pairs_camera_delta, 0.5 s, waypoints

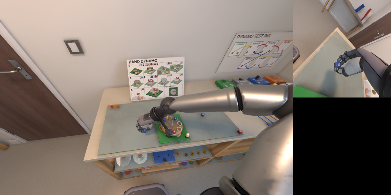R -10 164 497, 0 72 69, -100 -3 3, 14, tips 13 26 105, 20 52 105, 5 52 106, -8 35 49. Base. Camera 544, 0 -72 -69

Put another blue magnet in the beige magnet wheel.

position x=+118 y=-3 z=+17 rotation rx=-0.3 ry=-6.9 rz=-6.8 grip=-13 thumb thumb_x=+0 thumb_y=+7 thumb_z=-2 index index_x=-1 index_y=-2 index_z=+0 middle middle_x=+0 middle_y=-5 middle_z=-2 ring ring_x=+0 ring_y=+0 ring_z=+0 | base forward=+0 left=+0 turn_left=+0.0
